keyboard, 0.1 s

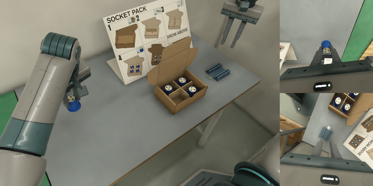R 369 512 683, 0 100 0, -82 0 58, 30. L -229 541 404, -20 96 17, -68 -1 -74, 32. Base. Camera 694, 0 78 63, 100 0 0

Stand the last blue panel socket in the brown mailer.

L> d23 r1 w5 e1 x10
